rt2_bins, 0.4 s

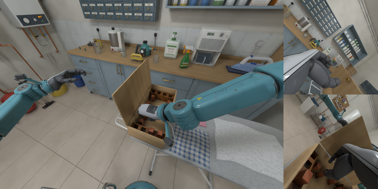R 406 17 999, 34 8 -94, 36 91 21, 14, tips 15 27 124, 15 67 125, 7 44 74. L 509 356 1147, -3 -99 13, -100 3 0, 47, tips 15 -16 124, 21 -78 126, 4 -78 125. Base. Head 6 43. Camera 141 8 1397, 73 7 -68, 10 -99 0

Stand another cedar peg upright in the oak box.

0 136 138 126 125 120 180 218 128 128 128 128 128 128 128 128 128 128 128 128 128 128 128 131 128 128 128 128 128 128 128 128 128 128 128 128 128 128
